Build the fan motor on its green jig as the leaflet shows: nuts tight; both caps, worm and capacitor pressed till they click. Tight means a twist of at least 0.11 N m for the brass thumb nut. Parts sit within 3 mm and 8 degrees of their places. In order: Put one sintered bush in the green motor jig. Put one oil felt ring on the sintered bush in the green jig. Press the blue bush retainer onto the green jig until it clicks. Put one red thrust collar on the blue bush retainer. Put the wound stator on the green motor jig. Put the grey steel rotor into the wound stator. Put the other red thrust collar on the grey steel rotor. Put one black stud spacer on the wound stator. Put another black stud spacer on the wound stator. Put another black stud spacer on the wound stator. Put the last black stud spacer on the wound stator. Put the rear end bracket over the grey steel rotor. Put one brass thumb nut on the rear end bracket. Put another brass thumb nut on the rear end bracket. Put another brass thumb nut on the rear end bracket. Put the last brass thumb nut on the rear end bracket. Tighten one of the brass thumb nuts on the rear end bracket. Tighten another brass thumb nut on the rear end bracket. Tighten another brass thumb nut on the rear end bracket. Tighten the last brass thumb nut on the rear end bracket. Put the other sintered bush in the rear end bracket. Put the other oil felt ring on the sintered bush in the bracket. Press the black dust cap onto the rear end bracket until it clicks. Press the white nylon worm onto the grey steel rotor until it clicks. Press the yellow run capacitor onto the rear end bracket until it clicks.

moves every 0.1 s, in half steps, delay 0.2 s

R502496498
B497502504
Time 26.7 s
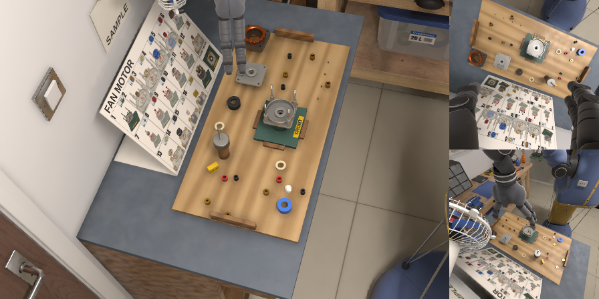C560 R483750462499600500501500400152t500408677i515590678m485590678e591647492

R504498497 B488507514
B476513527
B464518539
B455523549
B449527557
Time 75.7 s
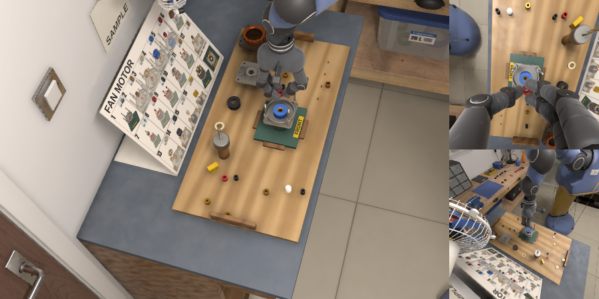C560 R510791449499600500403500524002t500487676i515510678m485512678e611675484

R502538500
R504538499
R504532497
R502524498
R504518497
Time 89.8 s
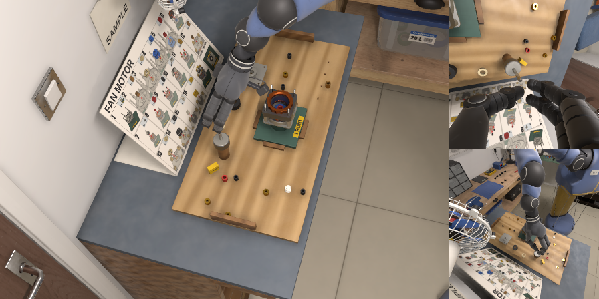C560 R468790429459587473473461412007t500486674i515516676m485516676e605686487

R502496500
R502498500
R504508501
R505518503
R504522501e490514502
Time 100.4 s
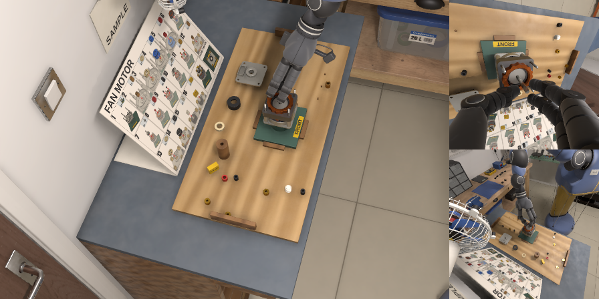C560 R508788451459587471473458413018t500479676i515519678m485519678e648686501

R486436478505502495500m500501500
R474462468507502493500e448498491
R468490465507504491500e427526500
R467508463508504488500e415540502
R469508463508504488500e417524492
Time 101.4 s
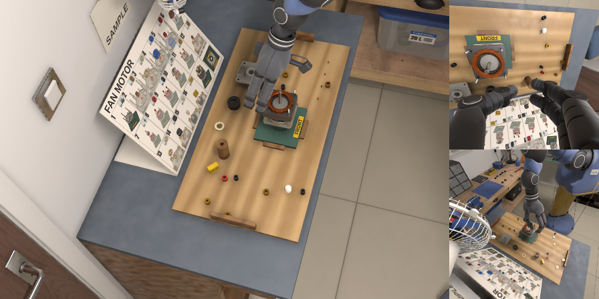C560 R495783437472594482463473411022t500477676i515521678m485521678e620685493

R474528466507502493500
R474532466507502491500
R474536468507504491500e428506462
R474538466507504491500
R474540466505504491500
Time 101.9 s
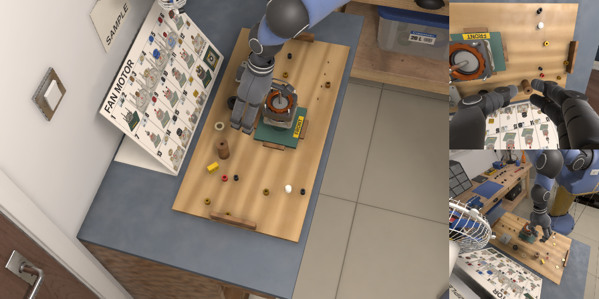C560 R487792428481598489458482411022t500477676i515521678m485521678e601681482

R472540464505502491500
R472542464507502491500
R471544462507504491500
R469546459507504491500
R466550457506504489500
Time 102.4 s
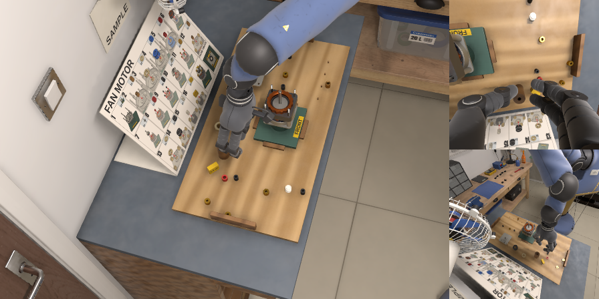C560 R478804419490599495454491411022t500477676i515521678m485521678e582680467

R469550461504504489500
R476544470503502493500
R487536482503502495500
R494526489
R497516494
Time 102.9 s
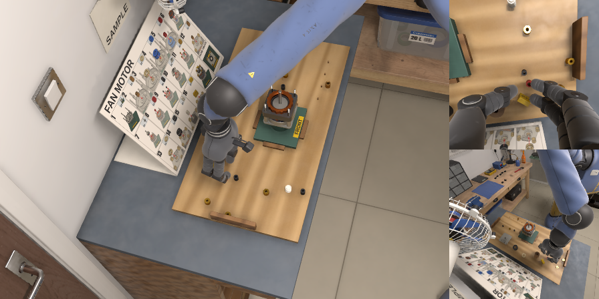C560 R471817411500600500451500413022t500477676i515521678m485521678e565682450

hold
R502498500
hold
hold
R504508497
R503522495
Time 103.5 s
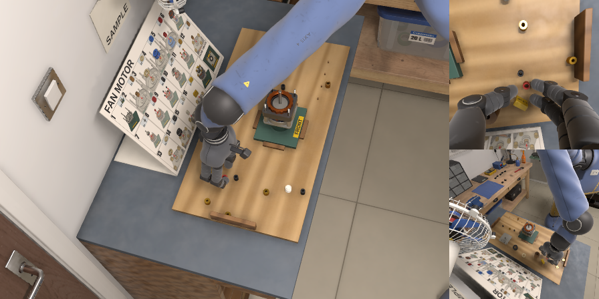C560 R470820410500600500451500413022t500477676i515521678m485521678e563684449

R503526495
R502520498
R502510500
hold
hold
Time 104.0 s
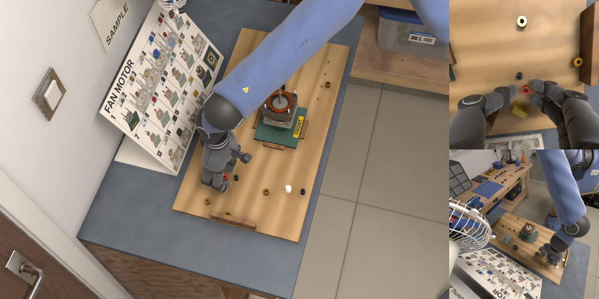C560 R470826409500600500451500413022t500477676i515521678m485521678e561686449

Rt500504500i500495500m500496500
hold
Rt500504500i500495500m500496500
Rt500504500i500495500m500496500
Rt500504500i500495500m500496500
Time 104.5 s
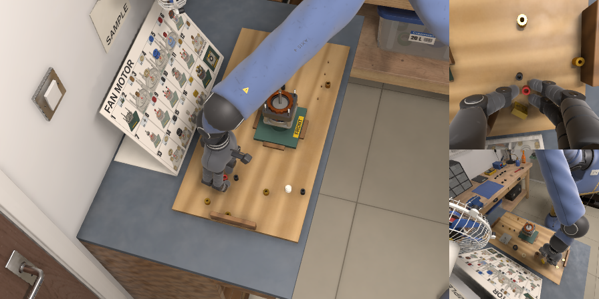C560 R470826409500600500451500413015t500480676i515517678m485518678e561687449

Rt500504500i500495500m500496500
Rt500504500i500495500m500495500
Rt500504500i500495500m500495500
Rt500499500i500495500m500495500
Rt500502499i500499499m500499499
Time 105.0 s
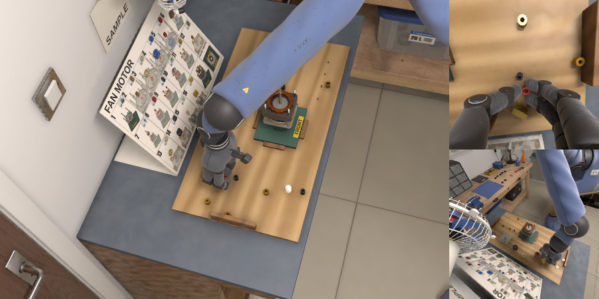C560 R470826410500600500451500413004t500485677i515511678m485512678e561686449

Rt500504499i500499499
Rt500506498i500498499m500499499
hold
Rt500504499i500497499
hold
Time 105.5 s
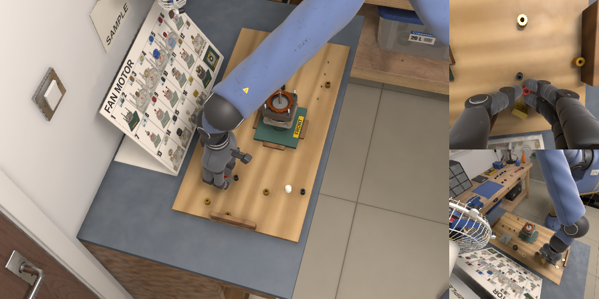C560 R470826409500600500451500413002t500486676i515510678m485511678e561686449

hold
R504484499
R506468501
R512448508500498500500t500503499
R521434519500494500500
R537424538500492500500
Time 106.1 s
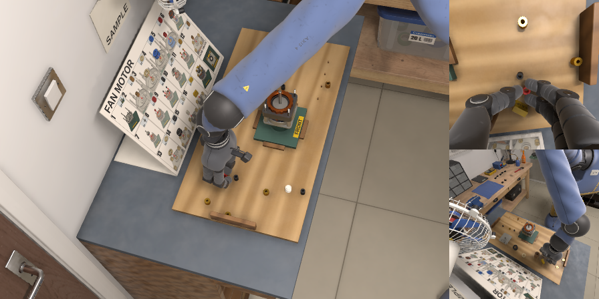C560 R471820410499600500452500413002t500486677i515510678m485511678e564684450

R552418552500488500500
R559418561500486498500
R560418563502486498500
R560420563502488498500e567462533
R561420562502486498500
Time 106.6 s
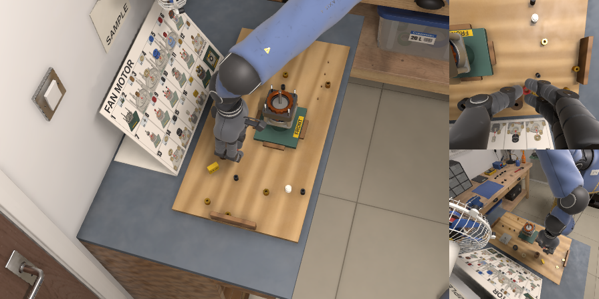C560 R482802422499600499460499408002t500486677i515510678m485511678e582674463

R564424566502486498500
R564430568502486498500
R564442566502486498500
R559454561502486498500
R549472550502488498500
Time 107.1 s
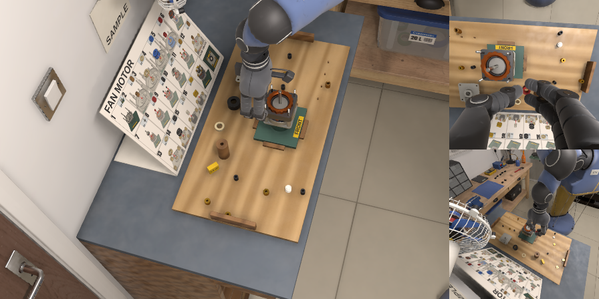C560 R500782441499600499473499404002t500486677i515510678m485511678e604666473

R537486536502492498500
R524502524502494498500
R517510513
R509510507
R504502501502500500500
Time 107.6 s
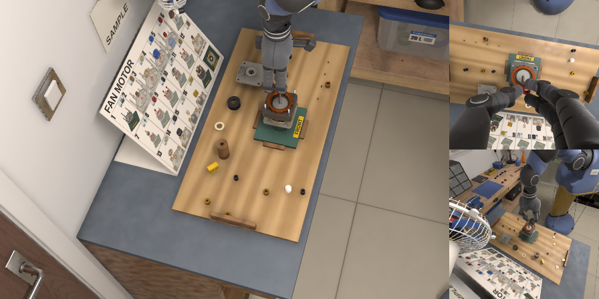C560 R508780450499600499480499402002t500486677i515510678m485511678e614665477

hold
hold
R504502497
R502510500
R502516500
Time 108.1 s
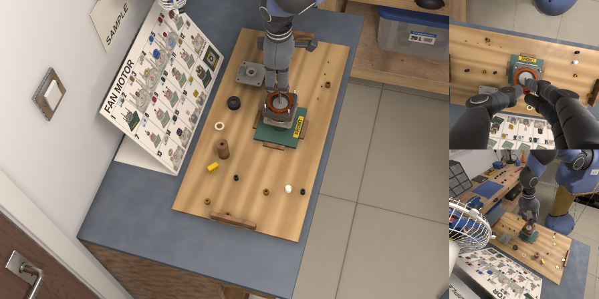C560 R509781450500600500480500402002t500486677i515510678m485511678e613666477

R502516498
R504512497
R504508497
hold
hold
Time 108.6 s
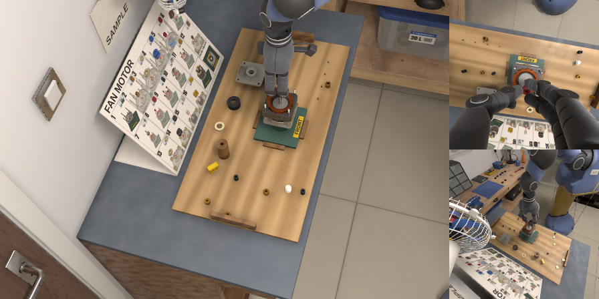C560 R509786450500600500480500402002t500486677i515510678m485511678e612668479

R502498500
hold
hold
hold
R504512499
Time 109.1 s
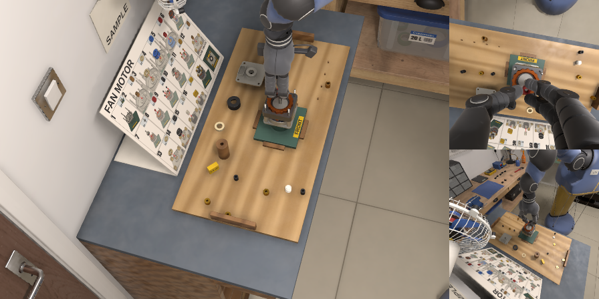C560 R509786450500600500480500402002t500486677i515510678m485511678e612668479

R504530499
R502538500e485522509
R502532500
R504524497
R504516497
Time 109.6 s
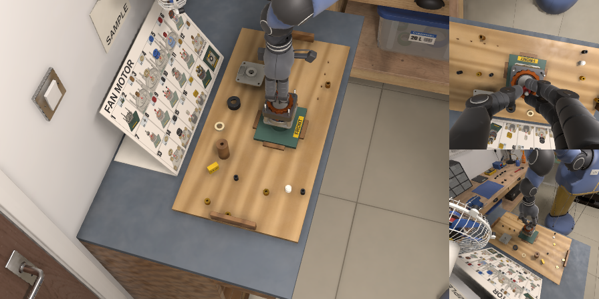C560 R508793451500600500480500402002t500486677i515510678m485511678e610671480

R504508499t500501499i500500499m500501500
Rt500497500i500504500m500504500
Rt500495500i500507500m500506500
Rt500495500i500507500m500506500
Rt500496500
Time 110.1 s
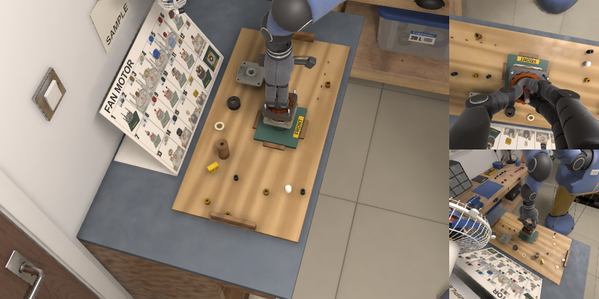C560 R509796450500600500480500402006t500485676i515512678m485513678e609673481

Ri500502500
Rt500497501
Rt500497501
Rt500496501
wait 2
R504472499t500493501i500502500m500502500
R504444499
R503420504500504500500t500496501
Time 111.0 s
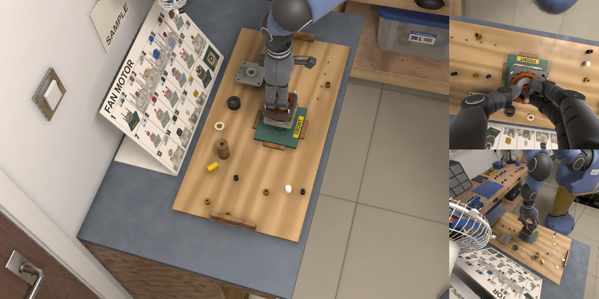C560 R509796450500600500480500402014t500481676i515518678m485518678e610672481

R504420513500512500500t500501500
R503446542500530500500t500503500
R504484572500552500500
R506530594500566500500
R506562596500568500500e500560545
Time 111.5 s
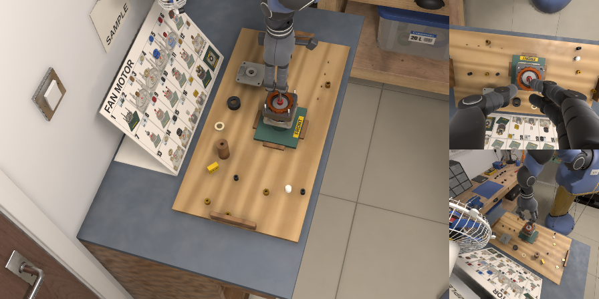C560 R509780459499600500459500409019t500478677i515520678m485520678e616668481

R505588578502558500500
R506602558502544500500
R505604540502530500500
R505598530502522502500
R505578519502516502500
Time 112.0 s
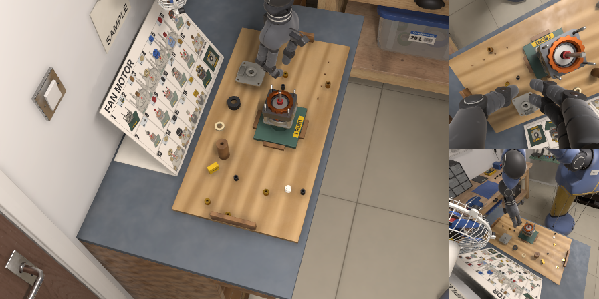C560 R510801478500600499424499436019t500478677i515520678m485520678e616686492

R504558511502510502500
R503538506502506502500
R502526502
R504512499
R504502497500500500500
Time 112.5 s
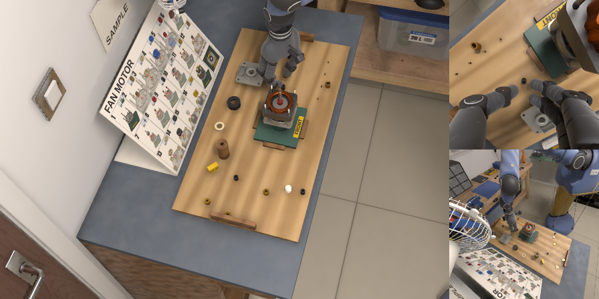C560 R510819482500600500417500444019t500478677i515520678m485520678e614695496

hold
hold
R502506500
R502514502
R502520502
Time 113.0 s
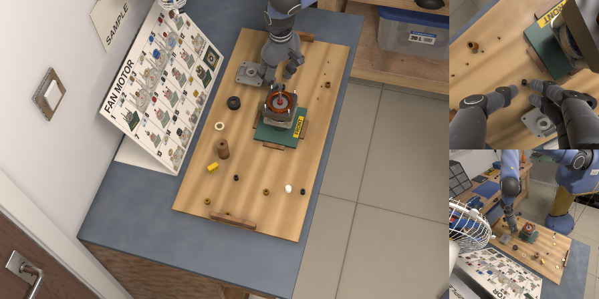C560 R511820482500600500417500444019t500478677i515520678m485520678e613696497

R502518500e490514502
R502514498
R504510499
R504504499
hold
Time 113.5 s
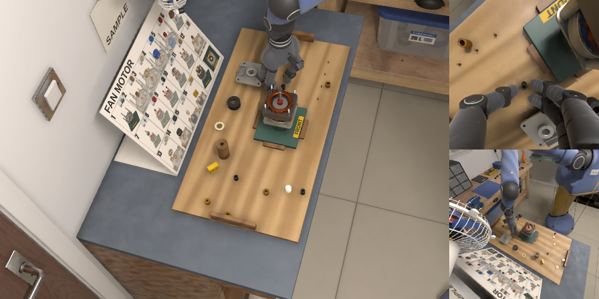C560 R510825482500600500417500444019t500478677i515520678m485520678e612698497

hold
Rt500506500i500495500m500496500
hold
Rt500506500i500495500m500496500
Rt500506500i500495500m500496500
Rt500506500i500495500m500496500
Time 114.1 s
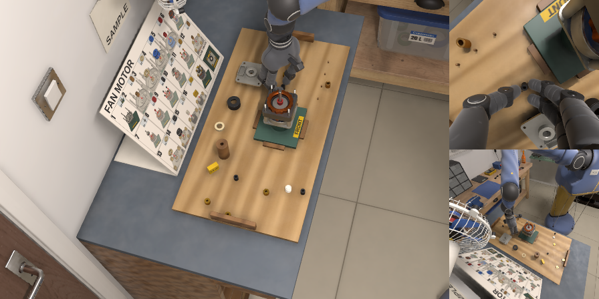C560 R510826482500600500417500444009t500484677i515515678m485516678e612698497

Rt500501500i500499500m500496500
Rm500495500
Ri500500499
Rm500495500
Rt500504498i500497499m500500499
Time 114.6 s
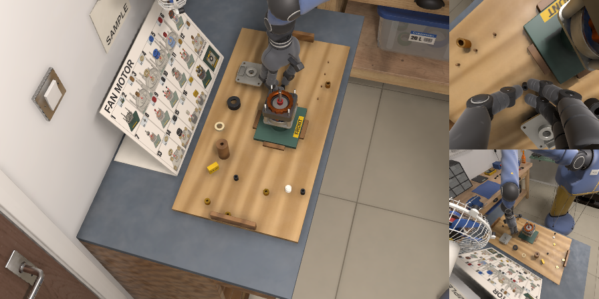C560 R510826482500600500417500444004t500486677i515514678m485510678e612698497

Rt500506498i500495499m500499499
hold
Rt500504499
Rt500503499
R502490500i500494498
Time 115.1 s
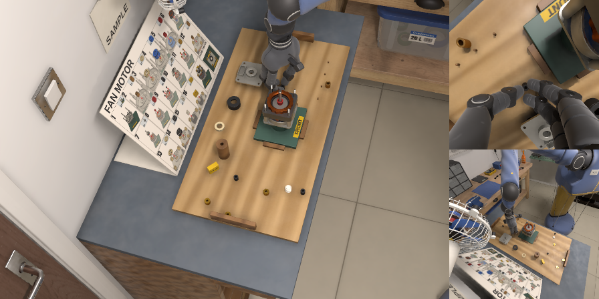C560 R510826482500600500417500444000t500489676i515515679m485509677e612698497

R502478498
R501460496500502500500
R500440490500506500500
R494422479500512500500
R490408465500518500500e494462479
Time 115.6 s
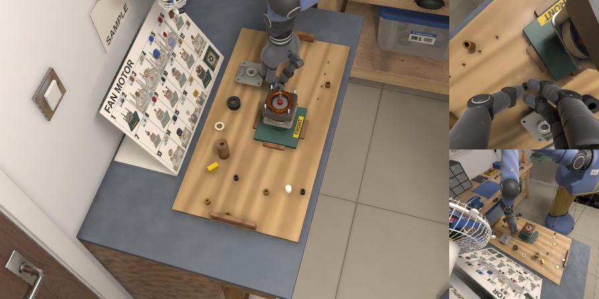C560 R510818481500600500416500446000t500488677i515514679m485508677e614695496

R489400459500522500500e491430459
R488394455500524500500e490426453
R488400453500524500500e489448461
R488416455498524500500e487448458
R489442457498524498500e482450456
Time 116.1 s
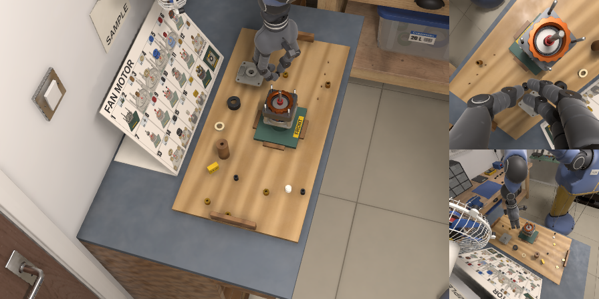C560 R506791470499600501406499466000t500488677i515514679m485508677e613679487

R489466457500524498500e477476472
R490490465500520500500e478504492
R494508477498514500500e482516503
R500510488
R503504493
